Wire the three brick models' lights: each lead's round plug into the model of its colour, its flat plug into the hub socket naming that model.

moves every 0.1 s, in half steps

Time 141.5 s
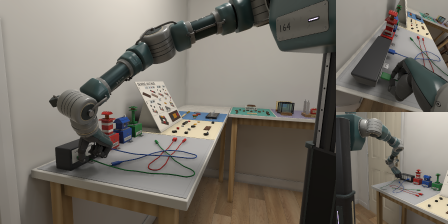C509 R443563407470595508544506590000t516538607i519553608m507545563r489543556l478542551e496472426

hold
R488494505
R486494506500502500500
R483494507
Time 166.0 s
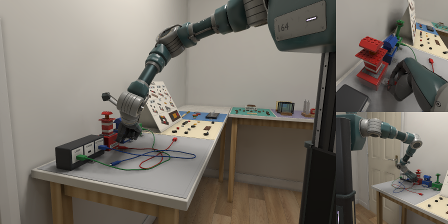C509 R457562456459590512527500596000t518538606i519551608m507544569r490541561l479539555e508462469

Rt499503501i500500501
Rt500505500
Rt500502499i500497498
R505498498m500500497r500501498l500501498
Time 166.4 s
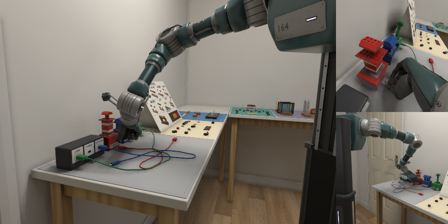C509 R457562456459591512527500596000t518541607i519552609m507544574r490540566l479539560e508462469

R509498495i501496498r500500497l500500497
R511498496m500500497r500500497
Rt500502499m500500497r500500497l500500498
Rm500500497
Rr500501498l500501498
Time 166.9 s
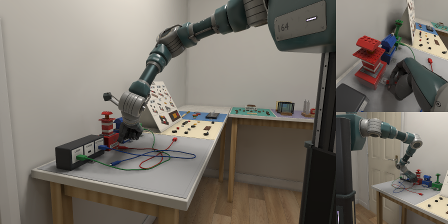C509 R459562456459591512527500596000t517539606i520551608m507544570r490540562l478539556e508462470

Rt500501499i500499499r500501499l501501499
Rt500496500i499505499m499500502r500500502l501500501
Rt500491501i498512500m499500505r500499504l501499504
Rt500489501i498514500m500500502r500499505l500499504
Rm500500502r500500502l500500502
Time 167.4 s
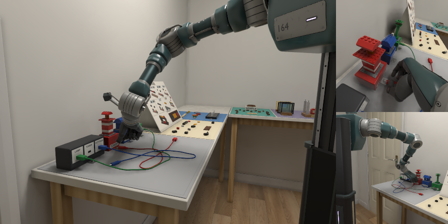C509 R459562456459591512527500596005t517532607i518561608m506544572r490540565l479539559e508462470

Rt500496499m500500502r500500502l500500501
Rm500500502r500500501
hold
Rm500500501
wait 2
R505490498
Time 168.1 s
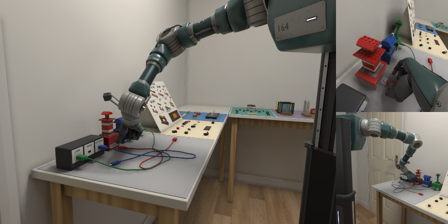C509 R459562456459591512527500596012t517528606i517566608m506544574r490540566l479539560e508462470

R508482497
R512470495
R520460492
R536454486
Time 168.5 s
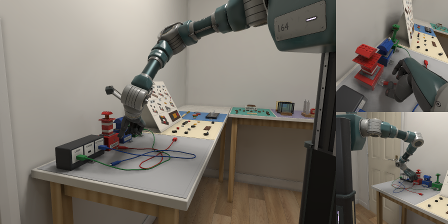C509 R462555455459590512527500596012t517528606i517566608m506544574r490540566l479539560e509459473

R552454481
R563460477
R563466476
R550476480
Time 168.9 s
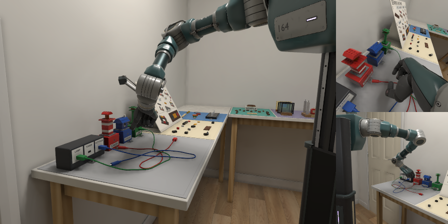C509 R474547450459590512527500596012t517528606i517566608m506544574r490540566l479539560e512456478

R533486487
R516494495
hold
R503498499
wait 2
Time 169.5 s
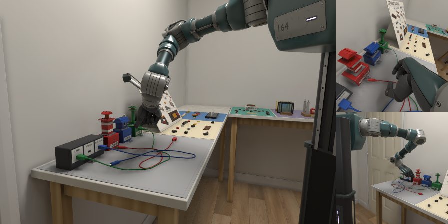C509 R477546450459590512527500596012t517528606i517566608m506544574r490540566l479539560e513455479

R498506499500496500500
R495514502500492500500
R488524507500488500500
R479534510500484500500
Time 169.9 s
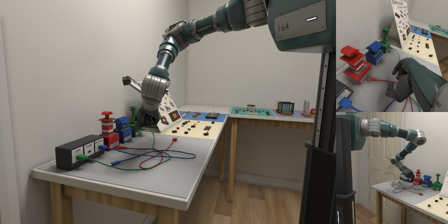C509 R476548450459591510524500597012t517528606i517566608m506544574r490540566l479539560e513456478

R475542514500480500500
R472544515500476500500
R475542514500478500500e496508494
R479538512499480502500
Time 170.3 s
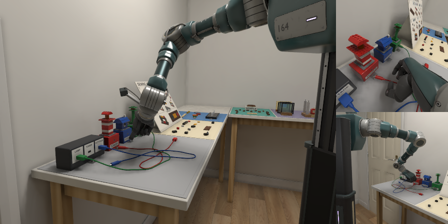C509 R469559454458591503507500600012t517528606i517566608m506544574r490540566l479539560e513459477

R485526508499484502500
R491516505500490500500
R497506501
hold
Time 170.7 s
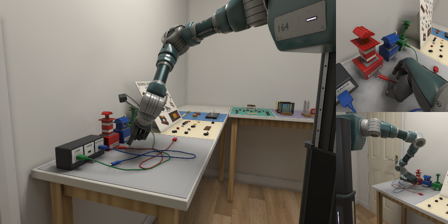C509 R466563455458591499498500600012t517528606i517566608m506544574r490540566l479539560e513460477

R503498499
hold
hold
R496502500
R491508500
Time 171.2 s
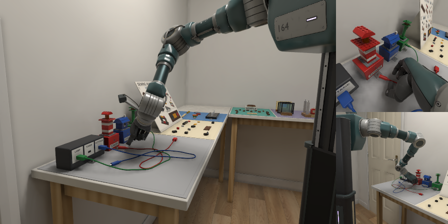C509 R465564455458591499499500600012t517528606i517566608m506544574r490540566l479539560e513460477

R484516501502502501500
R479524503
R479526503
R485522504500502500500
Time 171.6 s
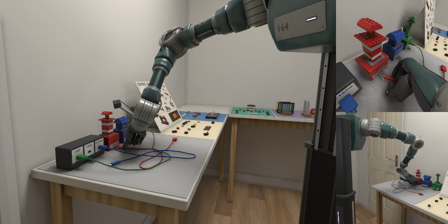C509 R461568456457590500500499600012t517528606i517566608m506544574r490540566l479539560e511463473

R493516501
R498508499
R501502498
hold
Rt500502501i500497500
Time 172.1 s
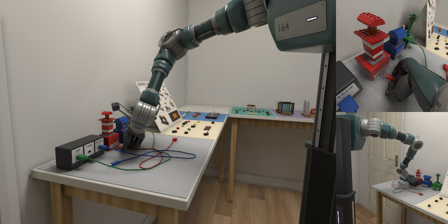C509 R460571456457590501500500600012t517528606i517566608m506544574r490540566l479539560e510465471

Rt500504500i501495500
hold
Rt500504500i501495500
Ri500495500
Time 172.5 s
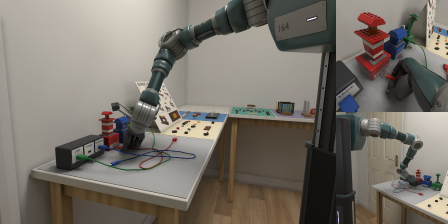C509 R460571456457590500500500600006t518532606i518561608m506544574r490540566l479539560e510465471

Ri500495500
Rt499502500i500495500
Rt500503500i500500501
Rt500502499i501498499m500500499r500500499
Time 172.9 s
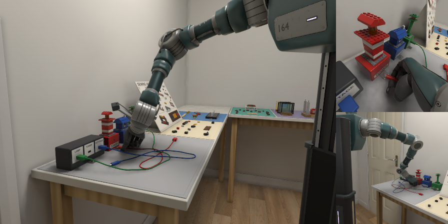C509 R460571456457590501500500600002t518533606i518557608m506544574r490540566l479539560e510465471

Rt500505497i501495496m500500497r500500497l500500498
Rt501508496i502491495l501500497
Rt500506497i501493496m500500497r500500497
Rt500504499i500495499m500500497r500500497l501501497
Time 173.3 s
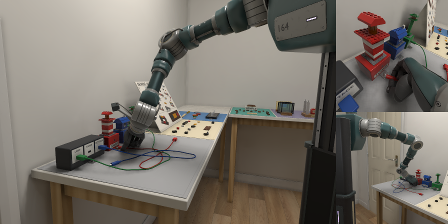C509 R460571456457590500500500600000t518534605i519556607m506544571r490540563l479539557e510465471

Rt500503499i500497499m500500497r500500497
Ri500496499m500500497r500500497l500500498
Rt500505498i501495498m500500497r500500497l500500498
R503498499t500506497i501494497m500500497l500500498
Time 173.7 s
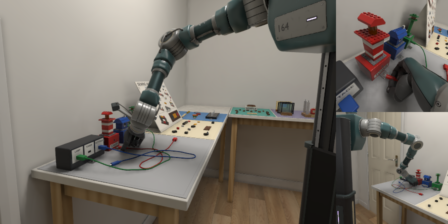C509 R460571456457590501500500600001t518534606i519556608m506544568r490540560l479539554e510465471

R503494499500502500500t501507496i502493496m500500497r500501497l500501498
R504486497500508500500t501506497i501494497m500500497l500501498
R504480496499516497500t500503499i500496498
R505478494500526496500i500496498m500501498r499501499l500501499
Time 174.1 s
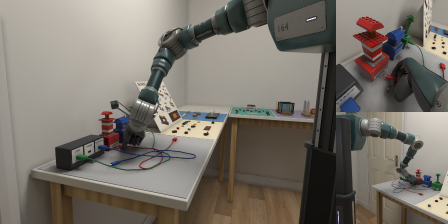C509 R460568456458591503506500600000t518535606i519556608m506544564r491541557l479540552e510464471

R504478493500534496500r499502499
R504478491498534495500m500501500
R504480493498532495500
R504486496500524496500
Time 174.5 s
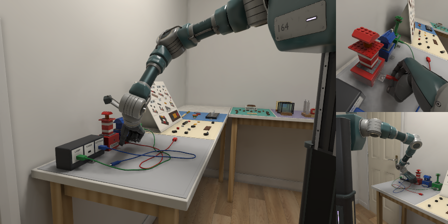C509 R461564455464592512530500595002t517534606i519556608m506545563r490542556l478541551e508464469

R503490495499514497500
hold
R503496499500502500500
hold
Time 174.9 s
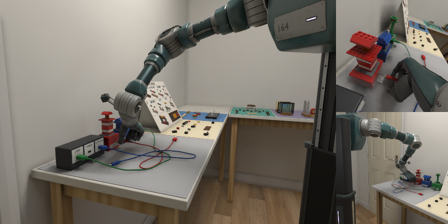C509 R461563454466593514537500593002t517534606i519556608m506545563r490542556l478541551e507464468

hold
R495500502500502500500
R489502504500504500500
R489502504500504500500
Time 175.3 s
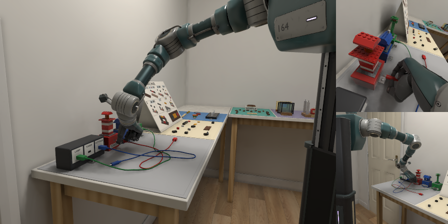C509 R460563455466593514538500592002t517534606i519556608m506545563r490542556l478541551e507464467

R492500503
R494498504
R495498502
R495498502
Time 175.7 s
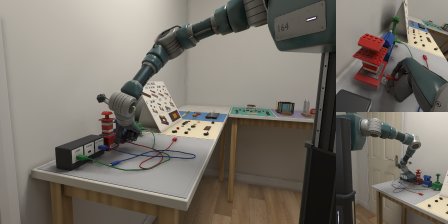C509 R458564456466593514539500592002t517534606i519556608m506545563r490542556l478541551e506464467

R495498502
R496498500
R496498500t502504498
Rt502505498i501495498
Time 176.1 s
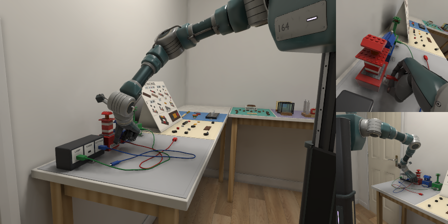C509 R457564456467593514539500592002t517534606i519557608m506545563r490542556l478541551e506464466

Rt502506497i501494497m500500499
Ri501493497
Rt502507496i501492496l500501500
R497498501499502502500t503510495i502489494
R493498501499506502500t504518490i504483489m500500501
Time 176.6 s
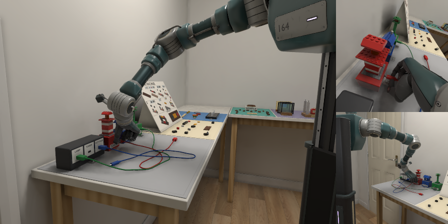C509 R457564456466593514539500592001t517535605i519556608m506545563r490543556l478542551e506464466

R490498502502510501500t504522487i505480485
R487496503502512501500t505522486i505480485
R487496505500512500500t505523485i505479485
R484496505500508500500m500500499
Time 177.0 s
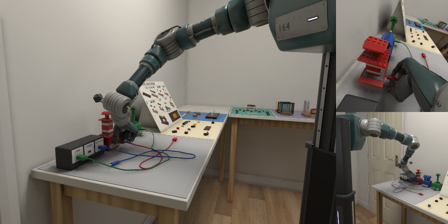C509 R456564456468593517546500589000t516536605i519555607m506545563r490543556l478542551e505466464

R481496506500506500500
R481496506
R481496506501502503500
R487496505
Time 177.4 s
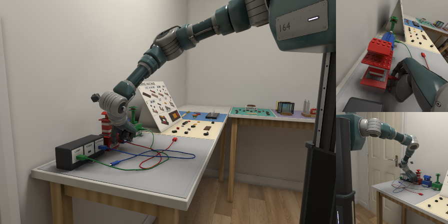C509 R454564457468593518549500587000t514537605i519556607m506545563r490543556l478542551e505466463

hold
hold
R495498502500492500500t505517490i504483489
R503500499500486500500t502506497i501493497
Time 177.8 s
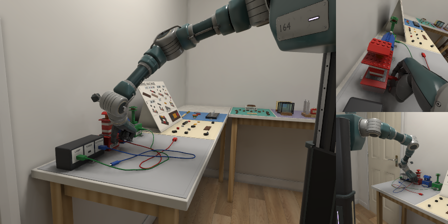C509 R454563457468593518547500588000t514536605i519556607m507545562r490543556l478542551e505466463

R503500499500490500500t500499500i500500501
Ri500501500
Rt500498500i500501500
Rt500497500i500501499
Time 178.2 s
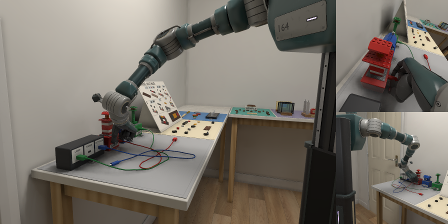C509 R454564457467593516543500590002t514535605i518558608m506545562r490543556l478542551e505465464

Rt500494501i499506499m500499502r500499501l500499501
Rt502491502i499509499m500499506r500499504l500500503
Rt503495501i499508500m500498507l500499504
Ri500503500m500499507r500499507l501498506
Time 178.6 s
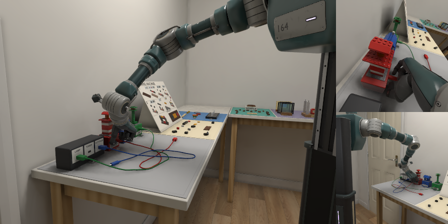C509 R454564457467593516543500590013t515527607i517566607m506543568r490542559l478542554e505465464

R505496498t502501500i500500501m500500506l501497504
Rr500499505l500499502
Rr500500502l500500502
Rm500500501
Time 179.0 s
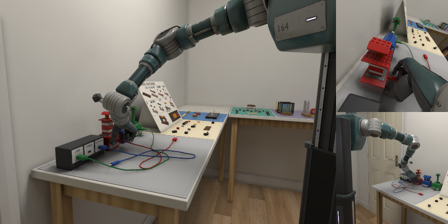C509 R454563457467593516543500590013t517528607i517566608m506543573r490541565l478539559e505465465

Rr500500501
hold
R504494497
R506486496e500488504
R507474495500498500500e500480509
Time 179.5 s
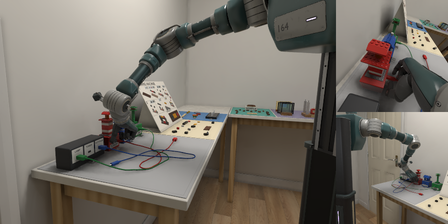C509 R455562456467593516543500590012t517528607i517566608m506543574r490540566l478540559e505464465

R512462490500494500500
R516460481499482497500
R517468470498468495500
R515480461498456495500
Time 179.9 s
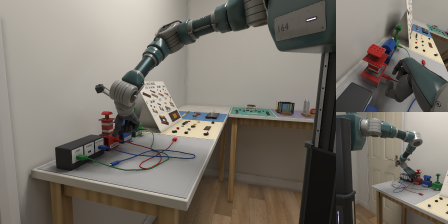C509 R458555451467594509526500596012t517528607i517566608m506543574r490540566l478540559e507458469

R516492454499446493500
R518498451500442491500
R518504451500440491500
R516506450502440492500
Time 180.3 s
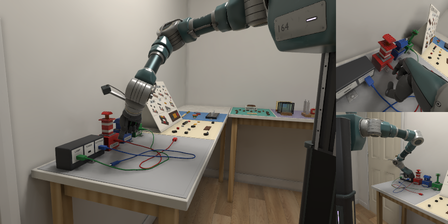C509 R461555442471596497489500599012t517528607i517566608m506543574r490540566l478540559e508456472

R516510450502440492500e498492499
R517516448502440492500
R517520448504440493500e502506501
R515522452505442494500e508518506
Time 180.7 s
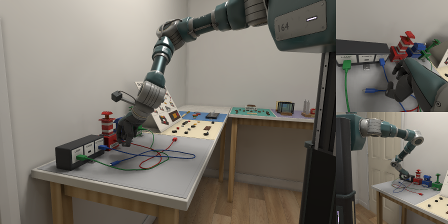C509 R464558431481597488446499584012t517528607i517566608m506543574r490540566l478540559e508456471

R514522453505446494500e504514502
R512520461504456496500e501512498
R510514471502468496500e505514503
R505508485501482498500e509510509
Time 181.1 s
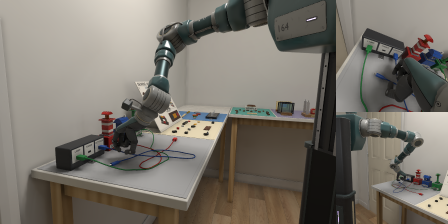C509 R467563423489598486421500562012t517528607i517566608m506543574r490540566l478540559e508459471

R503502495e506508505
R503500499
hold
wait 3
R500500500
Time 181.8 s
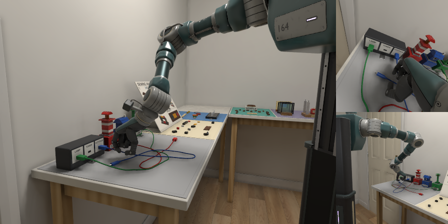C509 R467563422489598486420500560012t517528607i517566608m506543574r490540566l478540559e509460472

hold
hold
hold
R498502495
R494508490500498500500
